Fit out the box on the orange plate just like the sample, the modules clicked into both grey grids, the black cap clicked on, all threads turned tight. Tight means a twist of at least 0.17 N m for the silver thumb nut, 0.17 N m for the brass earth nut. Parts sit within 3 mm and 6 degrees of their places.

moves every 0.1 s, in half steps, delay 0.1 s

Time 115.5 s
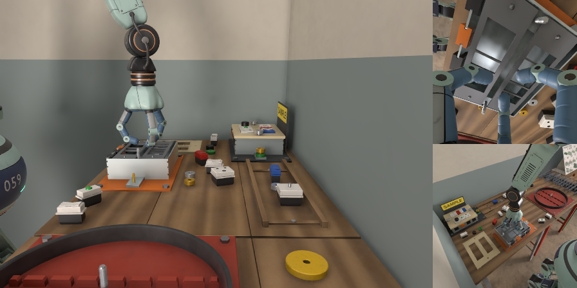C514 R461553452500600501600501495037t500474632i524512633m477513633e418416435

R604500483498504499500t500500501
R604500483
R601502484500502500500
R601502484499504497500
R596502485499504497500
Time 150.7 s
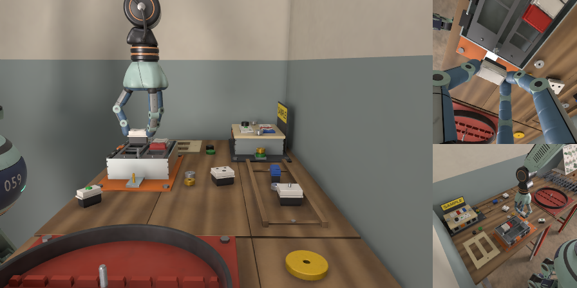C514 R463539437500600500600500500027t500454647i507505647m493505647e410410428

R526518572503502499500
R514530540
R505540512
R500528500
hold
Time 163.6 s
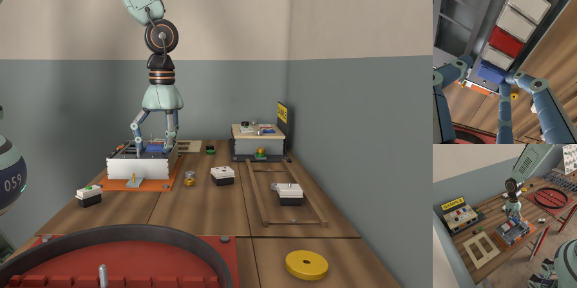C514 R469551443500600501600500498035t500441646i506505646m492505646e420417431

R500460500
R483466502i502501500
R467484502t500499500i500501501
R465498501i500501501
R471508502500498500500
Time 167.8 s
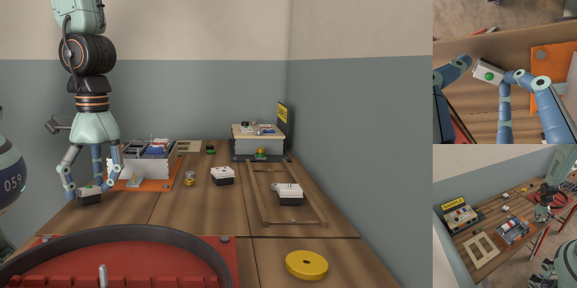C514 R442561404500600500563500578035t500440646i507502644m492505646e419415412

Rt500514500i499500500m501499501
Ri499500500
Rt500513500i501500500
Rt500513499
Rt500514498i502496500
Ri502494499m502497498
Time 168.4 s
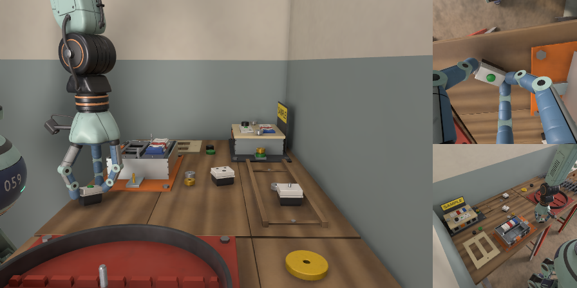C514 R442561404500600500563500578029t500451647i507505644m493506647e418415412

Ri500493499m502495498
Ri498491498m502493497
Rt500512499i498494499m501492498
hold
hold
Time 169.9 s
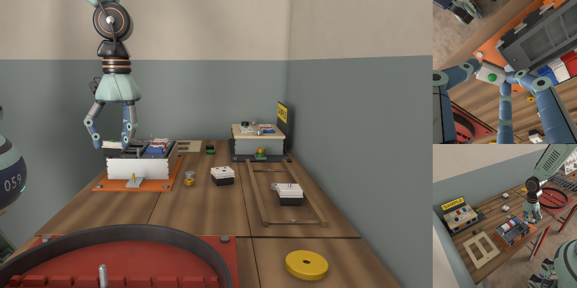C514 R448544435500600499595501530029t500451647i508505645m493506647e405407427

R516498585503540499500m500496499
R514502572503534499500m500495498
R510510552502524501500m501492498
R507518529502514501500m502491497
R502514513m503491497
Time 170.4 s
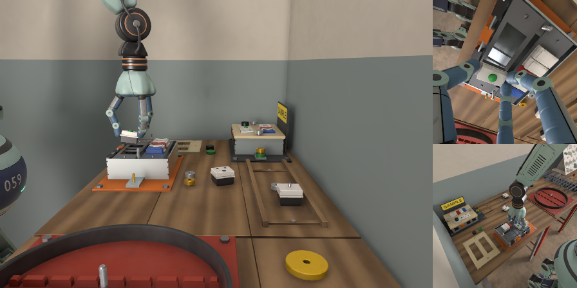C514 R452545454499600500600501500029t500452647i508506645m493506647e409410435

R501504503501502498500
R500500500
R500500500
R500500500503500499500
R497502501509502489500
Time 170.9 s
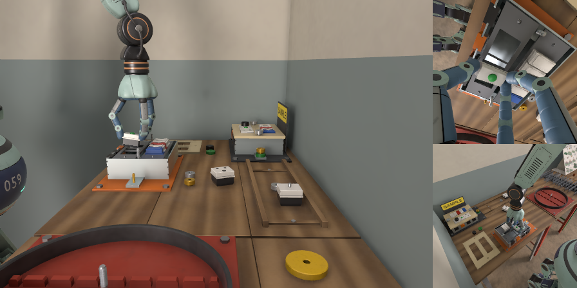C514 R452546455500600501600500498029t500452647i508506645m493506647e409410435

R495506502515506478500
R495510502512504484500
R498514499
R500518500
R500520500
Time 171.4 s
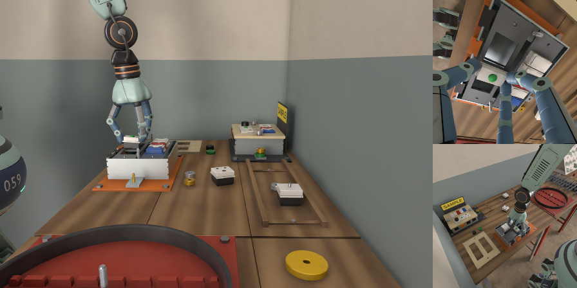C514 R452548455511599508599489495029t500452647i508506646m493506647e408410434

hold
R497506501m502493498
Rm501494499
hold
R500504500t500510499m501494498
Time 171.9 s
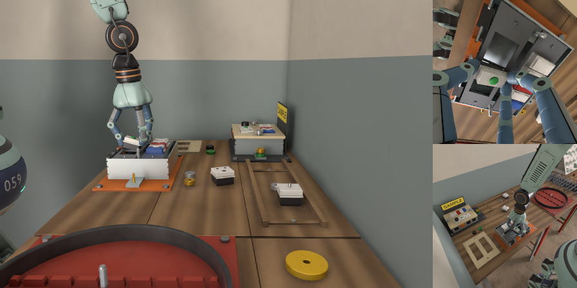C514 R451550455510599508599490495028t500453646i508507646m493506647e409410434

R500494500
R497484501
R497478501
R500476500
R503484499
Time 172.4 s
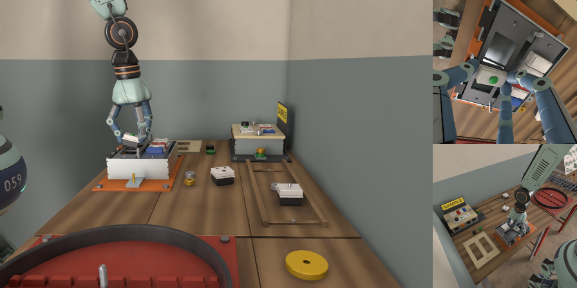C514 R451546455511599508599490495028t500452647i508506646m493506647e406408433

hold
R500500500
hold
R500496500500502500500
R504482500500504500500
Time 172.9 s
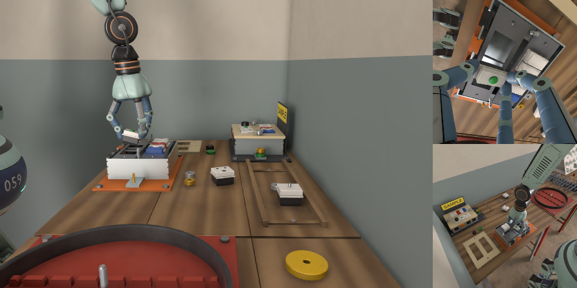C514 R451545455511599508599490495028t500452647i508506646m493506647e405408432

R514468499499508502500
R542470494498520503500
R573480488497532505500
R591492485496540507500
R598500484496542507500
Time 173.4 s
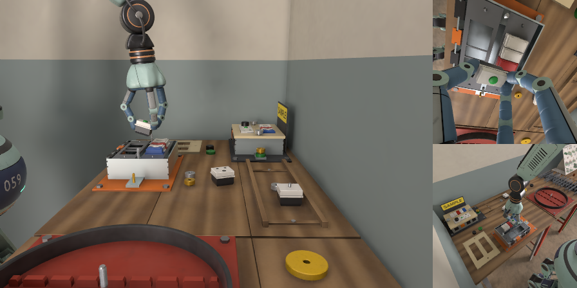C514 R465539453508600504596493473028t500452647i508506646m493506647e408409432

R598510484497544505500
R593522486497544505500
R580542488497542505500
R563560490500540504500
R540564495500534504500
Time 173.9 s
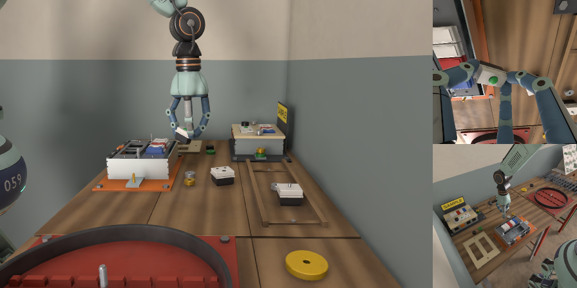C514 R488547449502600500578498438028t500452647i508506646m493506647e427423434

R520560497500528504500
R507550499499520502500
R501540498500512500500
R500522500
hold
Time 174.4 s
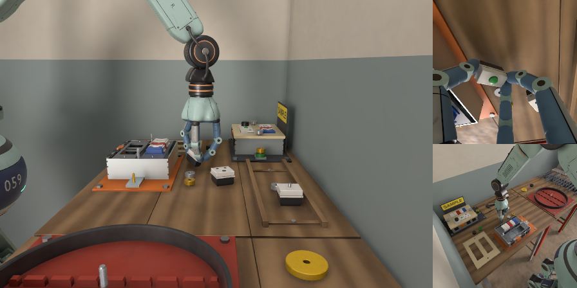C514 R491560449500600500567500426028t500452647i508506646m493506647e435432435

hold
hold
R500504500
R500510500
R500512500
R500510500
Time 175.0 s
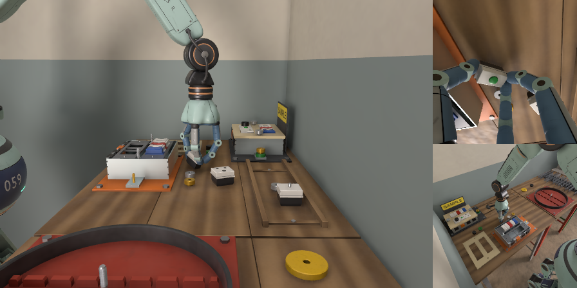C514 R491561449500600500567500426028t500452647i508506646m493506647e436433435

R500506500
hold
hold
Rt500488499i500498501m496499500
Ri500496501m494498500
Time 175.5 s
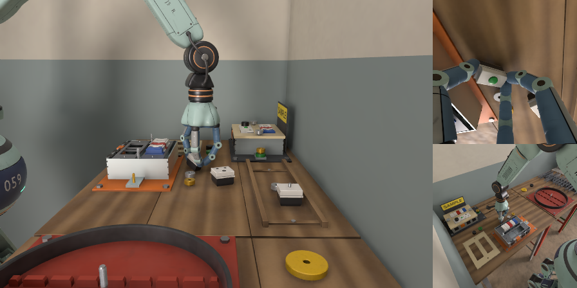C514 R491562449500600500567500426029t500450647i508505646m493505647e436433435

Rt500488499i499495500m494498500
Rt500491499i500499500m498500500
Rt500497500i500502500m502501500
Rt500501501
Ri501502500m503501500
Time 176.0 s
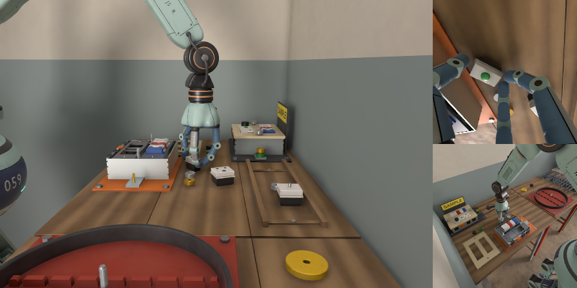C514 R491562449500600500567500426038t500438646i508504646m490504647e436433435

Rt500502501
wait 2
R500478500
R498458499
R494464499
R492486498
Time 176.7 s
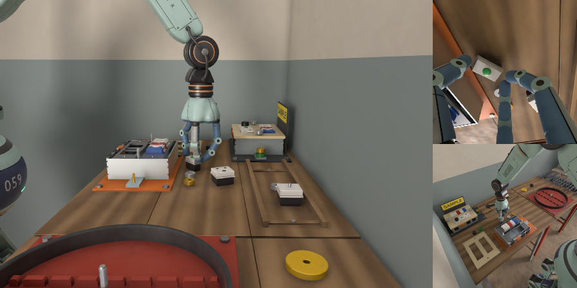C514 R490556449500600500567500426037t500440647i509504646m491505647e433429435

R497498498
hold
hold
R500514500500504500500
R499528502500508500500
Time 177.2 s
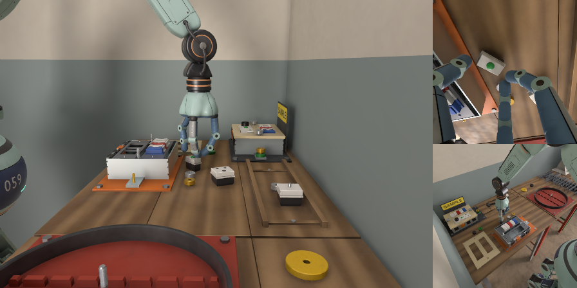C514 R490556448500600500567500426037t500440647i509504646m491505647e433429435

R499530502
R500522500
R500510500
R498504499
hold
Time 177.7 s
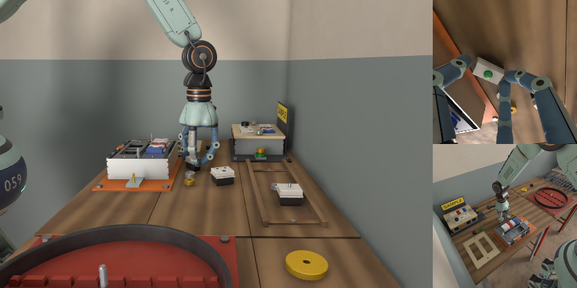C514 R490561449500600500565500424037t500440647i509504646m491505647e435432435

R500500500
Rt500513500i498500500m502499500
Rt500514500
Rt500514499
Rt500514499i499499500
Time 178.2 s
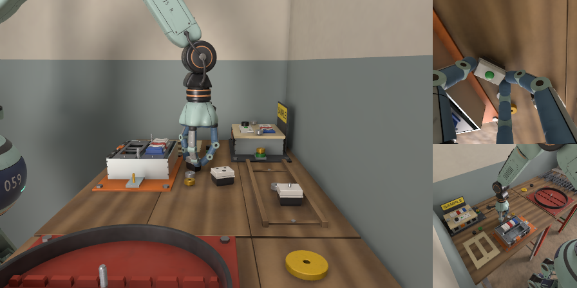C514 R489561449500600500565500424030t500449647i508505647m492505647e435432435

Rt500514498i498497500m502497499
Rt500514498i498494499m502495498
Rt500514497i498492498m502492497
Ri497491497m503491497
Rt500514498i496490496m504490496
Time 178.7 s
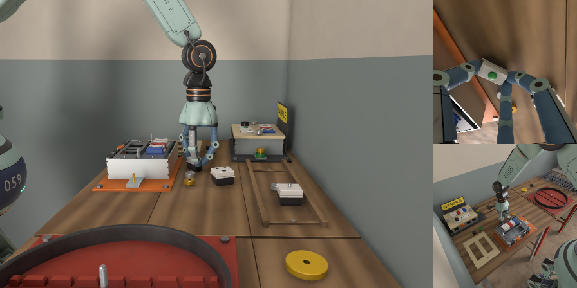C514 R489561449500600500565500424027t500455646i507506648m493506647e435432435

hold
hold
R497474501500492500500
R495444502500482500500
R482420504500468500500i498494498m503493498
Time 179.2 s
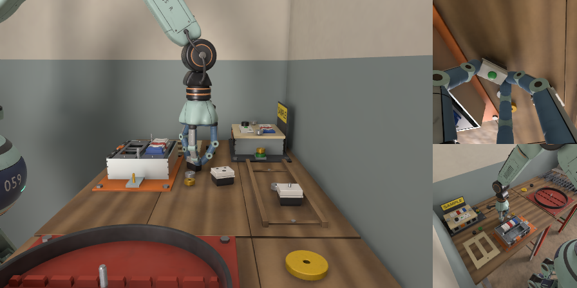C514 R489557449500600500568500427026t500454647i507505647m493505647e432428435

R462412506500456500500
R434426511500450500500m503493497
R410450513502448501500
R399474516501448503500t500513498
R393494518499448502500i498494498m502494498
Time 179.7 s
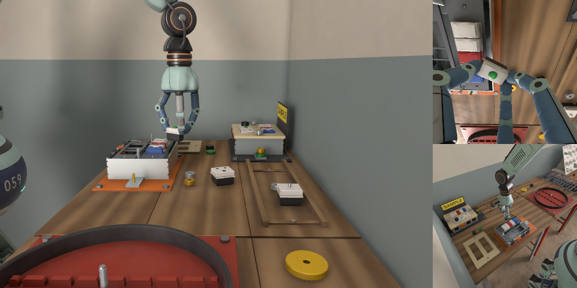C514 R473539451501600501592499461027t500455647i507506648m493506647e414413433

R403508517499454502500
R419518514501460503500
R447530509501472503500
R475536504502484501500
R493524501502492501500
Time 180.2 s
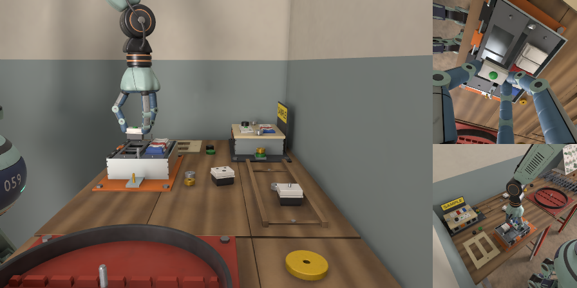C514 R452544455500600500600500496027t500455647i507507648m493507648e408410434

R498508499
hold
hold
R500504500
R500510500
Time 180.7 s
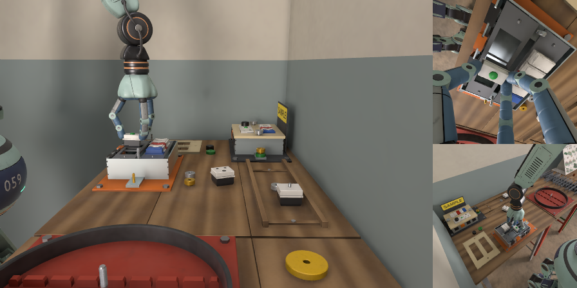C514 R452546455500600501600500498027t500455647i507507648m493507648e409410435

R498514499
R498516499
R500518500
R500518500
R500514500
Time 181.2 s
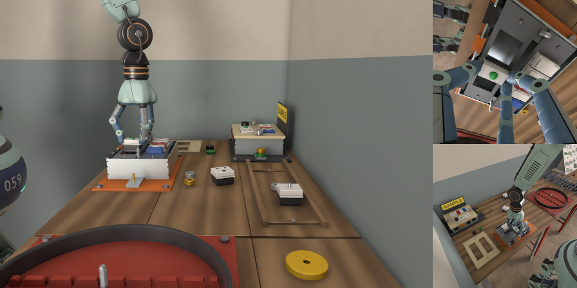C514 R451550455500600501600500498027t500455647i507507648m493507648e412412436

hold
hold
Rt500489500i503498499m498498499
Rt500488500
Rt500488500
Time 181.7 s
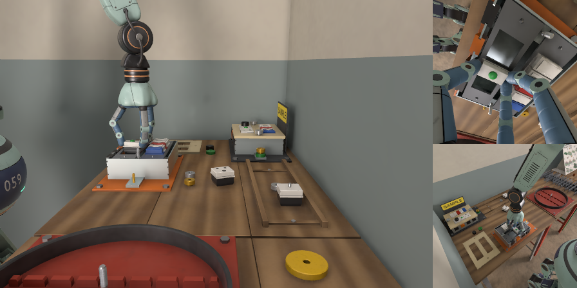C514 R452551455500600501600500498031t500448647i508506647m493506647e413413436

R497502501t500488499
Rt500494500i501499500
Rt500498500m499499500
Rt500502500i501499499m499499499
hold
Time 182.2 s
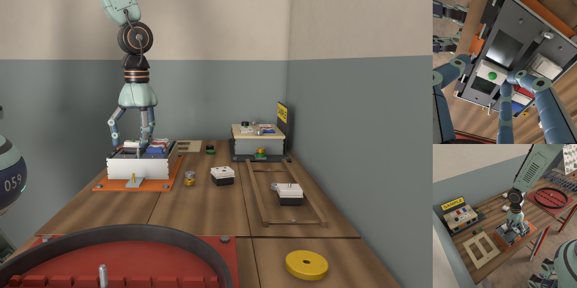C514 R452551455500600501600500498038t500439647i508506646m492506646e413413436

hold
R500482500
R500464500
R486468501
R469484501
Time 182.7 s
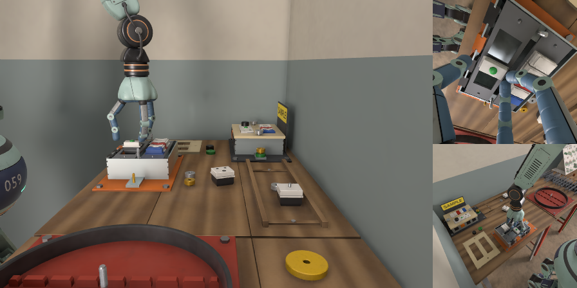C514 R450546455500600501600500498038t500440646i509506646m491505646e408410435

R468498500
R475508500
R486518501
R495524502
R500526500
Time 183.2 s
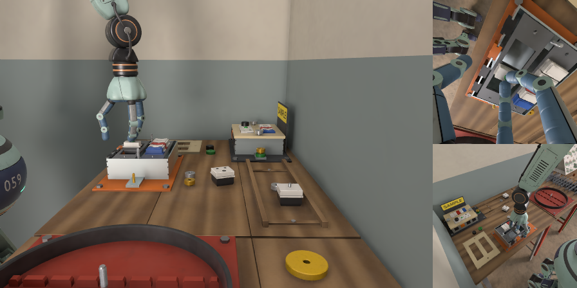C514 R445548455500600501600500498038t500440646i509505645m491505645e407409435

R500532500
R500534500i501500500
R497538501i500501501
R496538500
hold
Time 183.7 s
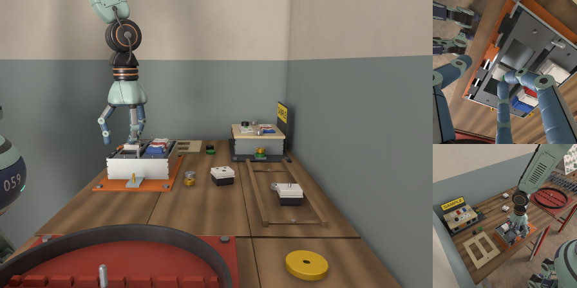C514 R446550455502600501600498498037t500440646i510502642m490502642e409410436

Rm501501502
hold
R493532501
R493516501
R494502499
R496510500m501500501
R498522499i500500501
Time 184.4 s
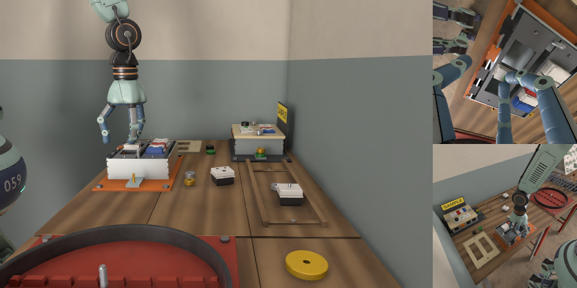C514 R445549455501600501600499498038t500440646i509504644m490504644e408410436

R498534499
R496540500
R494540499
hold
hold
R492506498
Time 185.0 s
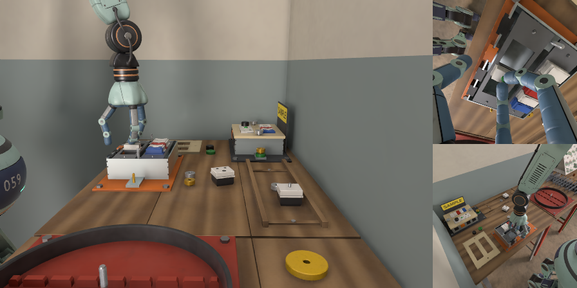C514 R446550455502600501600498498037t500440646i509502641m489502641e409411436

R498478495497504505500
R535476478498522503500
R574486462500544500500
R594498452500554500500
R597502449500556500500
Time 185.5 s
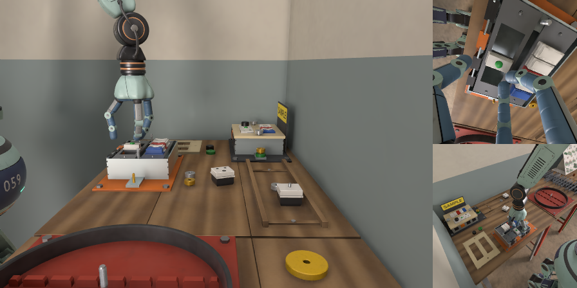C514 R455546449500600501597500477037t500440646i509505645m491504644e412412432

R596502448500554500500
R593502449498554499500
R594502447498556499500
R596504448498556499500
R595506450498556499500
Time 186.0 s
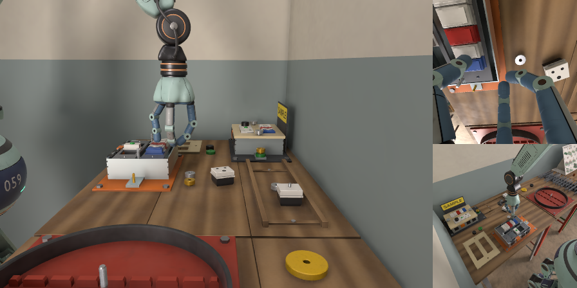C514 R481546435499600501573501431037t500440646i509505645m491504644e425421427

R592508451498554499500
R588510453498552499500
R579516457499546497500
R550534473499530497500
R520548488498514499500
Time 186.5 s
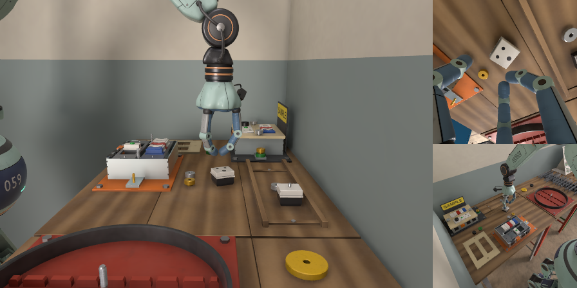C514 R504550423500600500534501406037t500440646i509505645m491504644e438433422

R504534497
hold
hold
hold
hold
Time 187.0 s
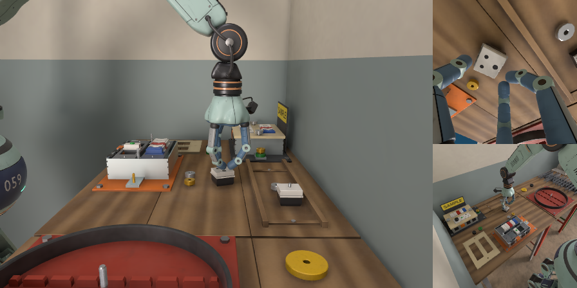C514 R506555422500600500531500405037t500440646i509505645m491504644e440436422

R502510505500498500500
R501518507500496500500
R500520504
R499520502
R500520500
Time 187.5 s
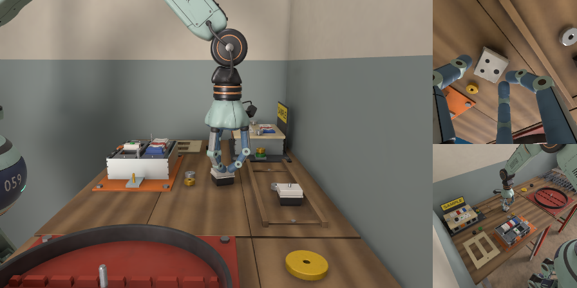C514 R506558423500600500532500405037t500440646i509505645m491504644e441438422

R500518500
R500512500
hold
hold
hold
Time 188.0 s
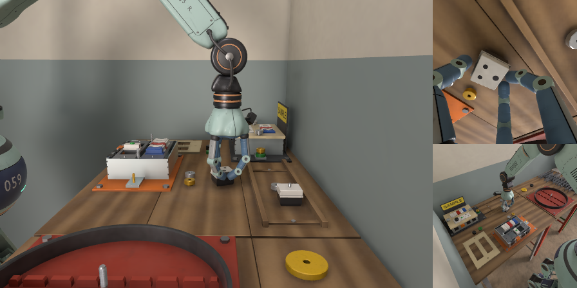C514 R506562423500600500532500405037t500440646i509505645m491504644e442440422

Rt500514500i496498500m504499500
hold
Rt500513500i497499500m504499500
Rt500513499i498499500m504499500
Rt500514498i497497500
Rm503497500
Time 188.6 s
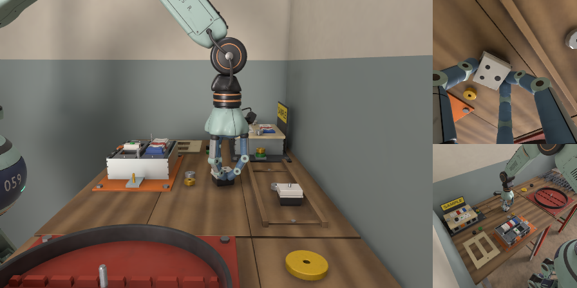C514 R506561423500600500532500405029t500451647i507506646m493505645e442439422

Ri498495500m502496500
Ri498493499m502494500
Ri498492497m501493500
hold
R500506500
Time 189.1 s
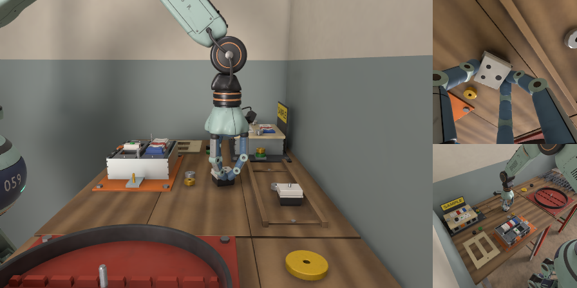C514 R506561423500600500532500405026t500453646i507504647m494504647e442439422

hold
R499502502500498500500
R497480501500492500500i499500499
R491454504500482500500
R470434513500468500500
R448432523500454500500t500509499m502493498
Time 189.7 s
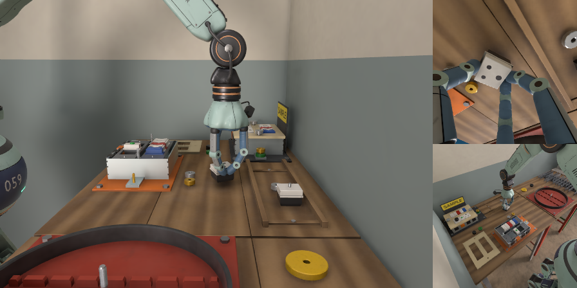C514 R504554424500600500542500409027t500454646i507506647m493505648e437433423

R428444530500448500500i499498498
R415458537502446501500m503492497
R409470538502444501500
R407478539502444501500
R404486540501444503500
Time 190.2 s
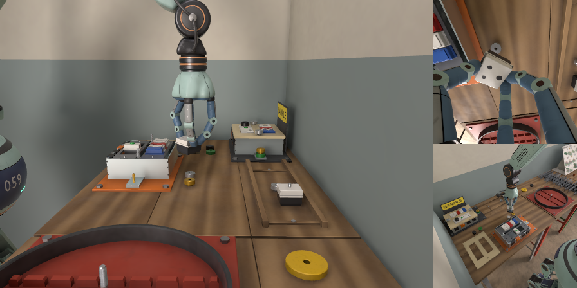C514 R483542433501600500580499440027t500454646i508506647m493505649e420416426

R404490540499446502500
R404492540499446502500
R409494538501448503500
R421502534501456503500
R440510526502466501500
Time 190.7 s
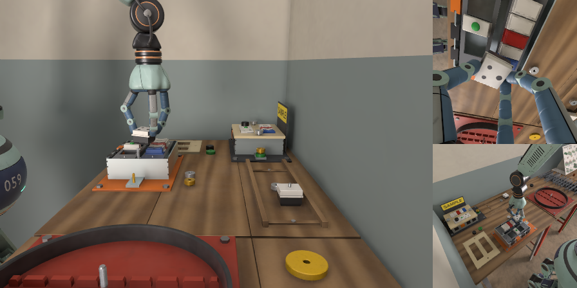C514 R458540444501600500599499486027t500454646i508506646m493505649e406408429

R466524515502480501500
R488534505
R500526500
hold
R500500500
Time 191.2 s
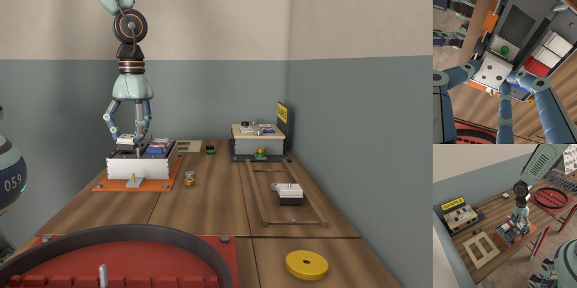C514 R451546446500600501600500498027t500454646i508506646m493505649e408409431

hold
hold
R503504499499498502500
R504508497
R503512499
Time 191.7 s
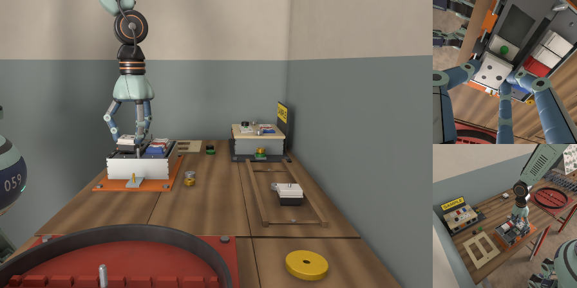C514 R452546446499600500600501499027t500454646i508506646m493505649e409410431

R500516500
R500518500
R500518500
R500512500
hold
